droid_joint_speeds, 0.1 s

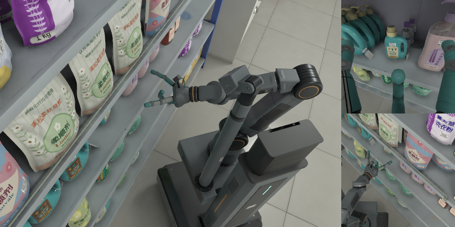R joints -73 -30 142 69 -10 61, 206 348 162, 42 85 -31, 70 -52 -49, 126, tips 0 -97 139, 83 48 140, 18 -10 95. Torso joints 249. Camera -496 648 1122, 51 -29 -81, -34 -93 12

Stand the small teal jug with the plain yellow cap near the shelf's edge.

[-0.25, 0.61, -0.18, 0.50, -0.37, -0.09, 0.11, 0.000, 0.000, 0.000, 0.000, 0.000, 0.000, 0.000, 0.000, 0.000, 0.000]
